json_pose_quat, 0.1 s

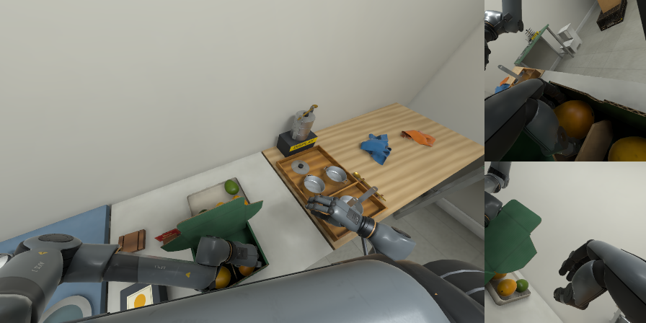R 308 -296 225, 58 49 -65, 43 49 76, 22, tips 17 27 124, 25 66 125, 6 66 124, -13 40 67. L 219 -51 44, 9 -8 -99, 22 97 -6, 39, tips 16 -8 123, 27 -82 125, 6 -45 64, -13 -42 57. Base. Camera 125 -13 769, 62 -11 -77, -17 -98 0
{"right": {"position": [0.308, -0.296, 0.225], "rotation": [0.196, 0.345, 0.840, 0.370], "gripper": 0.022, "thumb": [0.017, 0.027, 0.124], "index": [0.025, 0.066, 0.125], "middle": [0.006, 0.066, 0.124], "ring": [-0.013, 0.040, 0.067]}, "left": {"position": [0.219, -0.051, 0.044], "rotation": [0.048, 0.108, 0.992, -0.036], "gripper": 0.039, "thumb": [0.016, -0.008, 0.123], "index": [0.027, -0.082, 0.125], "middle": [0.006, -0.045, 0.064], "ring": [-0.013, -0.042, 0.057]}, "base": [0.000, 0.000, 0.000]}

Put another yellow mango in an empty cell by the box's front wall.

{"right": {"position": [0.309, -0.296, 0.225], "index": [0.025, 0.067, 0.125], "middle": [0.006, 0.067, 0.124]}, "left": {"position": [0.219, -0.052, 0.042], "gripper": 0.024, "thumb": [0.018, -0.022, 0.123], "index": [0.026, -0.069, 0.124], "ring": [-0.013, -0.041, 0.057]}}
